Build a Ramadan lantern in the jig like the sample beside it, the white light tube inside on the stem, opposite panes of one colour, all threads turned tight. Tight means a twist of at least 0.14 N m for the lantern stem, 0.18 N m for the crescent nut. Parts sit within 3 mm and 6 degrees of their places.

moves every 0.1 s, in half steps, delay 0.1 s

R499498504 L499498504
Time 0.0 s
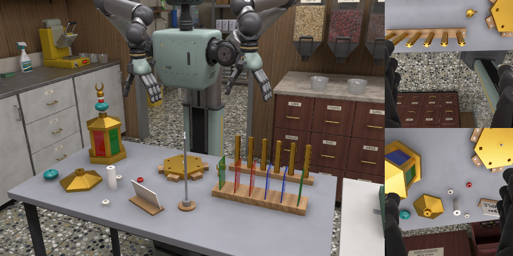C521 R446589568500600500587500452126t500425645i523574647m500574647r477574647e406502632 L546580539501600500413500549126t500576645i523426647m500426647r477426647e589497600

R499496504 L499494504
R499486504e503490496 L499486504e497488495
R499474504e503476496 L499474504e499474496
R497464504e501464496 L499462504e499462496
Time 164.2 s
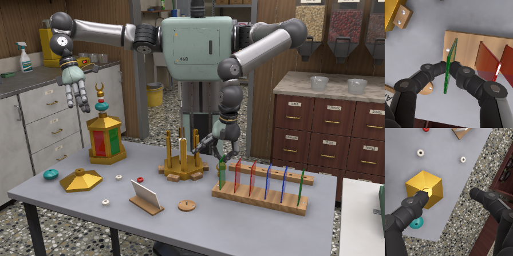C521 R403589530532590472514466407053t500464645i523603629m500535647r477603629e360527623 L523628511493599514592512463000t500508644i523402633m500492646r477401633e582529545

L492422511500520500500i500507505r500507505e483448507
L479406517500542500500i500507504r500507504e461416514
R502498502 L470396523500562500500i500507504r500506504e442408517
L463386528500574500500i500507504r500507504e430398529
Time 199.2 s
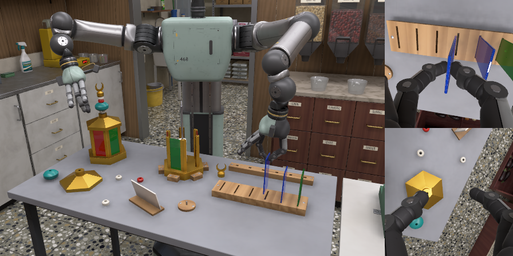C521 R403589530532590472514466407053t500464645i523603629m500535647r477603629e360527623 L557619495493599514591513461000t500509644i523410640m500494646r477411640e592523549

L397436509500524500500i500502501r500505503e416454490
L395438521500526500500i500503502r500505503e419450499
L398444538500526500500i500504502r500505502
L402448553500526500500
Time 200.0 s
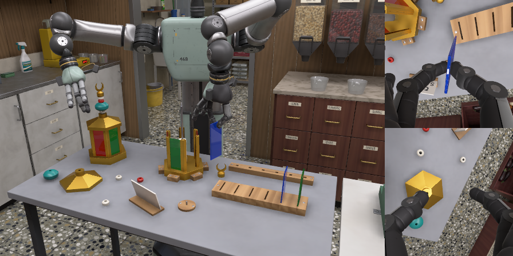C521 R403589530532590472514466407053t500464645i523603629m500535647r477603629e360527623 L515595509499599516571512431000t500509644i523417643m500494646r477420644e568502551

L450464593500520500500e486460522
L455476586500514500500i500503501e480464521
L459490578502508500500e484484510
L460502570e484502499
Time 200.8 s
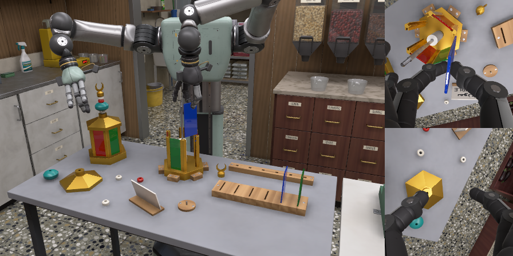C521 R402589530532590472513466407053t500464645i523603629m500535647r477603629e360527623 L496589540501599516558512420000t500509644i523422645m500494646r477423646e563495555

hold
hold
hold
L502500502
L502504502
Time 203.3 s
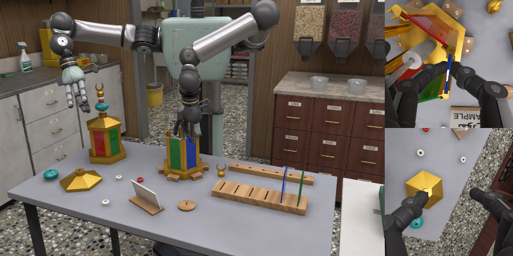C521 R403589530532590472514466407053t500464645i523603629m500535647r477603629e360527623 L496624540501599516558512419000t500509644i523422645m500494646r477423646e559515546

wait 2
Lt500489495m500519491
Lt500501500m500501500
Lm500499500
L502500502
Lt500500499m500500499
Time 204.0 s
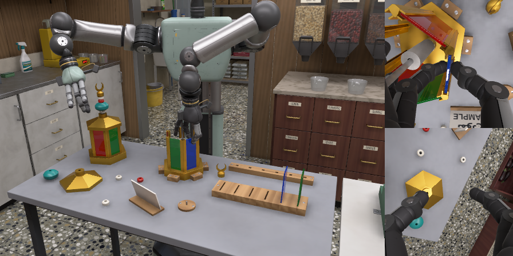C521 R403589530532590472514466407053t500464645i523603629m500535647r477603629e360527623 L496624540501599515558512419002t500510645i523422645m500491647r477423646e559515546

L502496502t500501500m500500499
L502482502t500505500i500498499m500496500r500498499
L504466499t500510500i500488494m500491499r500487493
L517460481t500510500i500483491m500491500r500484491
L533462461t500506500i500484490m500494500r500484490
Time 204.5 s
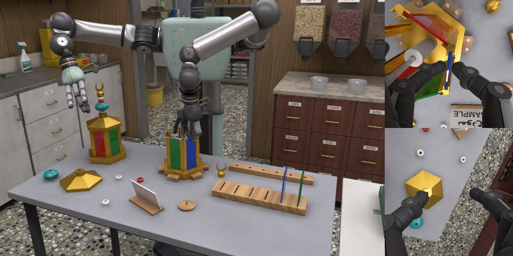C521 R403589530532590472514466407053t500464645i523603629m500535647r477603629e360527623 L496621540501599515558512419009t500514645i523419643m500488647r477419644e560513546

L549460435t500502500i500489492r500487491
L564462421500498500500i500493494r500490492
L582472422500490500500i500492493e539484509
L596488433500480500500i500494495e552494507
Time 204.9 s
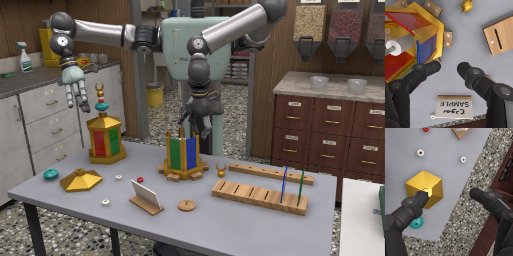C521 R403589530532590472514466407053t500464645i523603629m500535647r477603629e360527623 L507612525501599515559512420021t500520645i523403634m500482647r477400631e569507549

L607498441500474500500e560504506
L610506445500474500500i500496497r500497498e562520502
L610510445500474500500i500498498e561534500
L610512445500474500500r500496496e552530503
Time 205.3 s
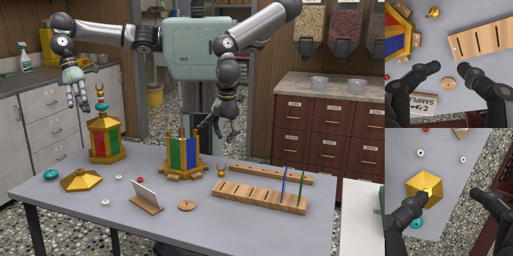C521 R403589530532590472514466407053t500464645i523603629m500535647r477603629e360527623 L527611513498599516571513431021t500520645i523399630m500482647r477401633e580509550

L608514447500474498500e538522504
L608516447500472498500i500498498e528524501
L606524449500472500500e527538496
L606528451498474500500i500497497e523546494
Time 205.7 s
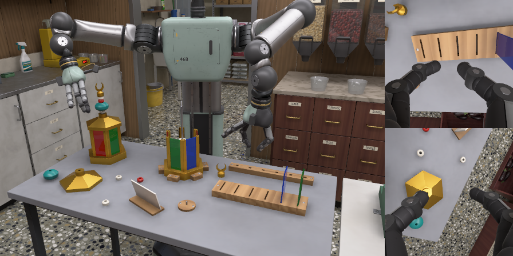C521 R403589530532590472514466407053t500464645i523603629m500535647r477603629e360527623 L551615501495599516583513446021t500520645i523399631m500482647r477398629e590514551

L590528456498478500500e508540491
L573526465500482500500
L541528483500490498500
L515526494498496498500
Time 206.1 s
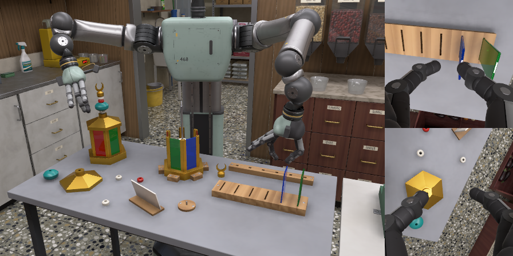C521 R403589530532590472514466407053t500464645i523603629m500535647r477603629e360527623 L570621491492599515591513461021t500520645i523399631m500482647r477397629e594523550

L504516501
L502504502
hold
hold
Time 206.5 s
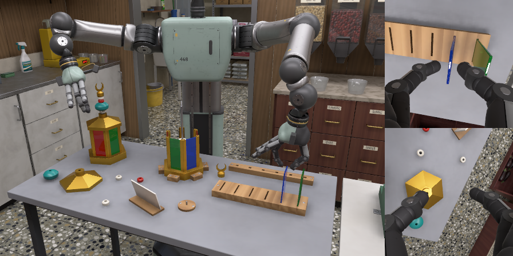C521 R403589530532590472514466407053t500464645i523603629m500535647r477603629e360527623 L572625490493599514592512463021t500520645i523399631m500482647r477397629e593525549

L500512500t500499500i500498498m500502500
L500526500t500496500m500505500e491532490
L502526502
L504518503t500496500m500505500
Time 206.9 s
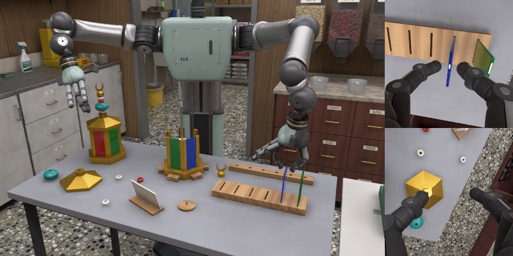C521 R403589530532590472514466407053t500464645i523603629m500535647r477603629e360527623 L572629490493599515592512463016t500518645i523400632m500484647r477397629e593529548

L502508502t500496500m500505500
Lt500496500m500505500
Lt500496500m500505500
Lt500496500m500505500
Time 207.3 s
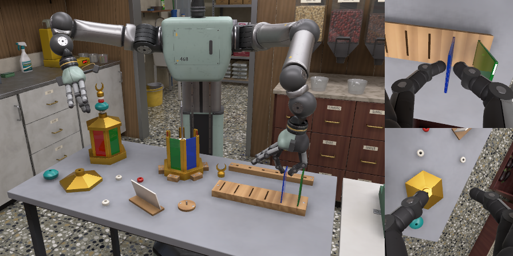C521 R403589530532590472514466407053t500464645i523603629m500535647r477603629e360527623 L572630490493599514592512463007t500514645i523400632m500489647r477397629e593530548

Lt500496500m500505500
Lt500496501
Lt500493497i500498499m500512494r500502502
L501496504t500486492i500501501m500524485r500505504
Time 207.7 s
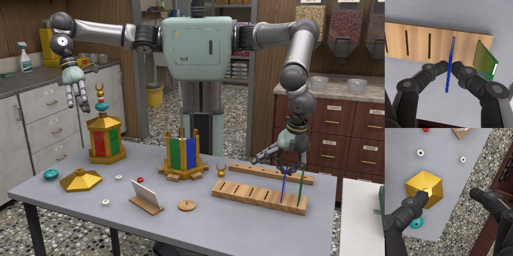C521 R403589530532590472514466407053t500464645i523603629m500535647r477603629e360527623 L572630490493599514592512463001t500511645i523400632m500493648r477397629e593530548

L501478504t500479487i500505504m500533477r500506505
L501456504500502500500t500480488i500506505m500531479r500506505
L496438512500512500500t500480489i500506505m500532480r500506505
L486428524500526500500i500506505m500532479r500507505
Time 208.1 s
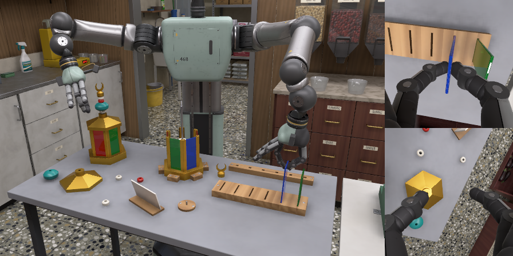C521 R403589530532590472514466407053t500464645i523603629m500535647r477603629e360527623 L572624490493599514591512461000t500509644i523404635m500494646r477404634e594527549

L472420546500552500500i500506504r500507504e497432518
L461416566500574500500r500507504e496418526
L453412575500588500500i500503502r500507504e491416529
L450412579500592500500i500504502r500507504e487422530
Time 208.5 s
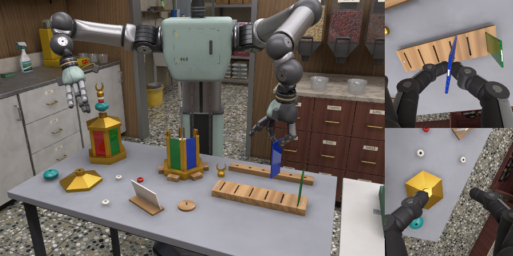C521 R403589530532590472514466407053t500464645i523603629m500535647r477603629e360527623 L565607501500599516567512426000t500509644i523411640m500494646r477412640e595513554

L448412581500596500500i500504502r500507504e482422534
L446420580502594500500r500506503e480428535
L438432579502594500500i500504502r500505502e474436532
L430446582502596500500i500505502e469444529
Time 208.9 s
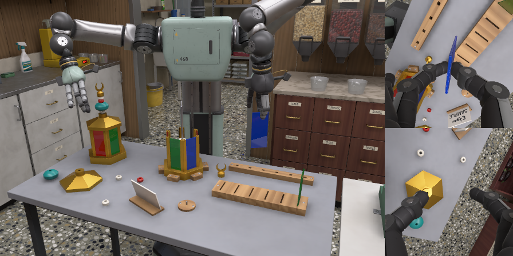C521 R403589530532590472514466407053t500464645i523603629m500535647r477603629e360527623 L553589517510599512502512401000t500509644i523415642m500494646r477420644e593496562

L421466582500594500500e462456522
L414480581500592500500i500504502e455464515
L405490582502594500500e446468507
L401496581502594500500e438472506
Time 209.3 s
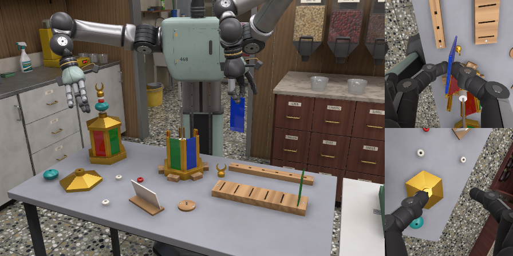C521 R403589530532590472514466407053t500464645i523603629m500535647r477603629e360527623 L535582534516599502437512424000t500509644i523420644m500494646r477422645e586485568

L401500581502594500500e436474508
L403500581502592502500e437484502
L405498582502592502500e437488500
L405500582500594502500e430486507
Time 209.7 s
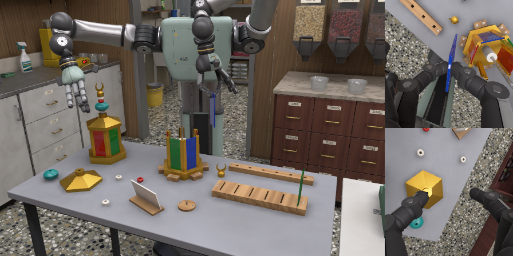C521 R402589530532590472513466407053t500464645i523603629m500535647r477603629e360527623 L513582551514599492402513484000t500509644i523421645m500494646r477422645e572479569

L404500579500594502500e425486514
L403498569502592500500e426488518
L407498535502586500500e433494513
L413500502502580502500e444502507
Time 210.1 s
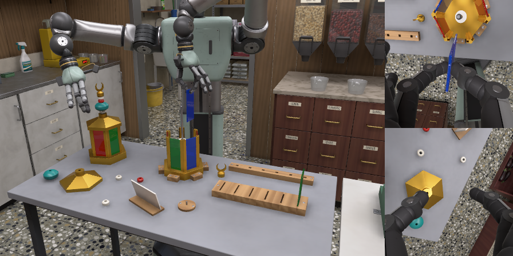C521 R402589530532590472514466407053t500464645i523603629m500535647r477603629e360527623 L488582566505599485419513558000t500509644i523421645m500494646r477422645e552475573

L434510483502560502500
L459522481500538502500
L482532489500518502500
L498534498500506502500
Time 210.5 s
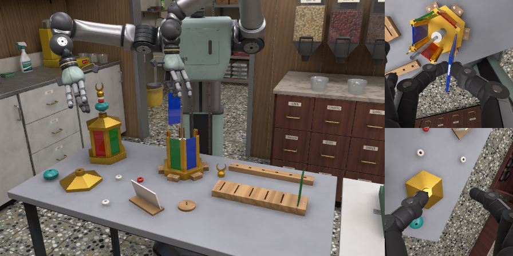C521 R403589530532590472514466407053t500464645i523603629m500535647r477603629e360527622 L477586563500599484442513580000t500509644i523421645m500494646r477422645e545477573

L504522503
hold
hold
hold
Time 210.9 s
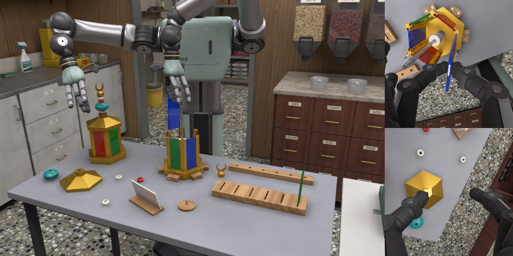C521 R403589530532590472514466407053t500464645i523603629m500535647r477603629e360527623 L477590563499599484442512581000t500509644i523421645m500494646r477422645e543479570

hold
L502498498503500496500
L502500498505500495500
hold
hold
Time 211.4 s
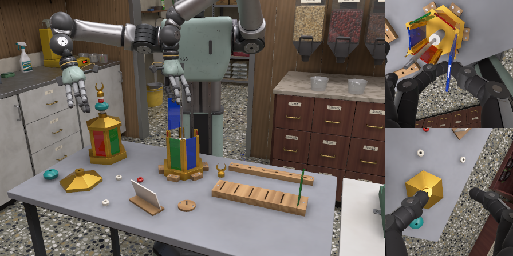C521 R403589530532590472514466407053t500464645i523603629m500535647r477603629e360527623 L477590562501599486442512581000t500509644i523421645m500494646r477422645e543480570

hold
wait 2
L502498502
L500498500500500498500
L500500500
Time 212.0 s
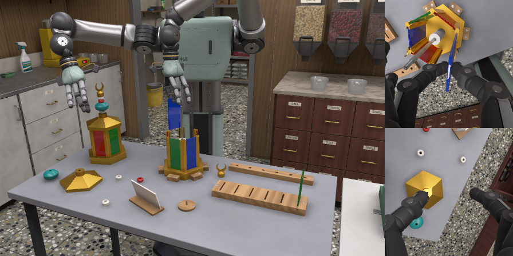C521 R403589530532590472514466407053t500464645i523603629m500535647r477603629e360527623 L477590562501599487442512581000t500509644i523421645m500494646r477422645e542480570

L502504502
L502506502
L502508502
L502506502
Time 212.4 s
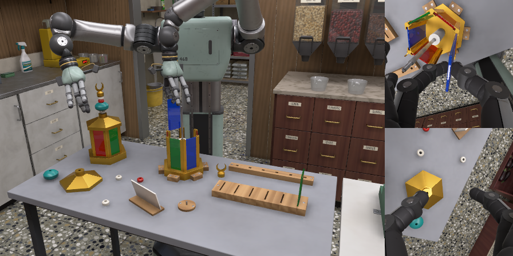C521 R402589530532590472513466407053t500464645i523603629m500535647r477603629e360527623 L477591562502599487443512581000t500509644i523421645m500494646r477422645e541480570

L504502503
hold
hold
hold
L502520502
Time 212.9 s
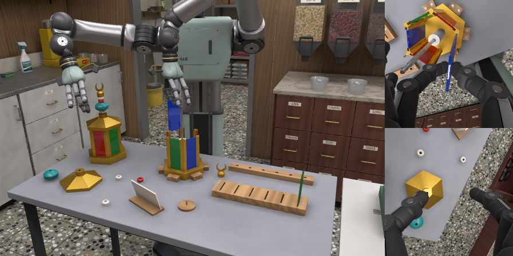C521 R403589530532590472514466407053t500464645i523603629m500535647r477603629e360527623 L477592562502599487443512581000t500509644i523421645m500494646r477422645e541481570

L502544502
L502564502
L502576500
L502584500
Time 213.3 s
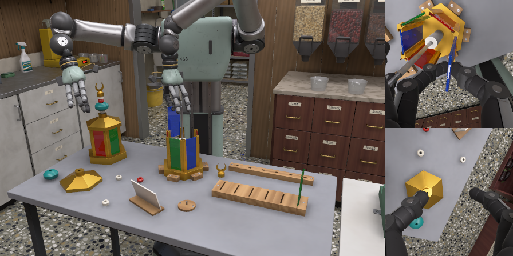C521 R403589530532590472514466407053t500464645i523603629m500535647r477603629e360527623 L477601562503599487443512581000t500509644i523421645m500494646r477422645e537485566

L504582503e461548479
L504564503
L504546503
L502532502
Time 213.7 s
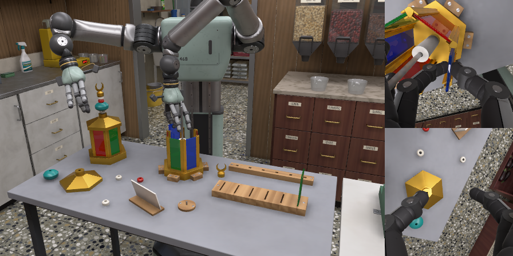C521 R402589530532590472514466407053t500464645i523603629m500535647r477603629e360527623 L477619562503599487443512581000t500509644i523421645m500494646r477422645e529497561

L502520502
L504510501
hold
hold
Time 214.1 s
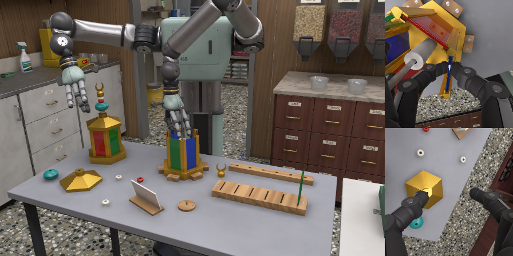C521 R403589530532590472514466407053t500464645i523603629m500535647r477603629e360527623 L477623562502599487443512581000t500509644i523421645m500494646r477422645e528499560

L502498502
Lt500485493i500501500m500525486
Lt500495498m500509496
Lt500501500i500499500m500501500
Li500499500m500500499
Lt500501500m500500499
Lm500500499
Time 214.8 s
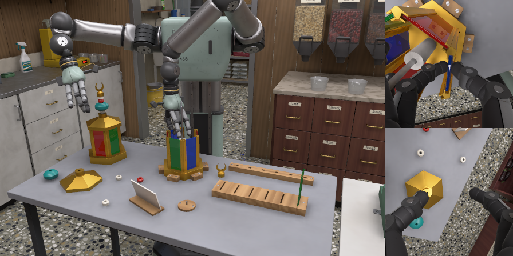C521 R403589530532590472514466407053t500464645i523603629m500535647r477603629e360527623 L477623562502599487443512581002t500511644i523421645m500492646r477422645e528499560

L502496502t500503500i500499499m500497500r500498499
L502478502t500508500i500491495m500491500r500491496
L501456504t500511500i500486492m500490500r500484491
L496430513t500507500i500486492m500493500
L492410521t500503500i500487491r500488492
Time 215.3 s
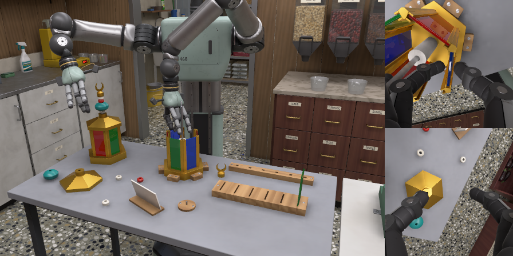C521 R402589530532590472514466407053t500464645i523603629m500535647r477603629e360527623 L477619562502599487443512581014t500517644i523414641m500485646r477414641e530496561

L495388515t500500501i500490492r500491494
L499376508i500492494r500493495e541434543
L506386503r500495496
L514408498500496500500i500498498r500497497
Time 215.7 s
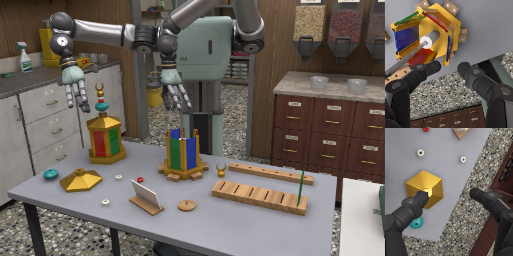C521 R402589530532590472513466407053t500464645i523603629m500535647r477603629e360527623 L475596565502599486443512581021t500520645i523400631m500482646r477401632e538483569

L536448490500474500500
L558486481500450500500i500498498
L584514469500428500500i500496496r500499499
L606526463500412500500i500496496e564520468
